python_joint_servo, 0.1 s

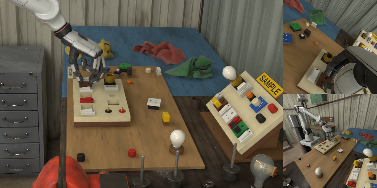R joints 0 -15 134 -26 30 21, 520 -13 85, 0 0 -100, 97 -24 0, 19, tips 21 47 176, 34 87 178, 9 87 177, -14 58 89, -30 56 80. Torso joints 329. Base. Camera 56 -1556 755, 37 83 -41, 92 -38 6
arm.servo_j([0.006, -0.259, 2.337, -0.462, 0.523, 0.358])
arm.gripper.move(0.019)
arm.move_thumb(0.021, 0.047, 0.176)
arm.move_index(0.034, 0.087, 0.178)
arm.move_middle(0.009, 0.087, 0.177)
arm.move_ring(-0.014, 0.058, 0.089)
arm.move_little(-0.030, 0.056, 0.080)
torso.move(0.329)
base.move(0.000, 0.000, 0.000)

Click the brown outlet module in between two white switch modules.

arm.servo_j([0.033, -0.230, 2.263, -0.444, 0.573, 0.309])
arm.gripper.move(0.057)
arm.move_thumb(0.021, 0.026, 0.176)
arm.move_index(0.034, 0.107, 0.178)
arm.move_middle(0.009, 0.107, 0.178)
arm.move_ring(-0.014, 0.058, 0.091)
arm.move_little(-0.030, 0.055, 0.084)
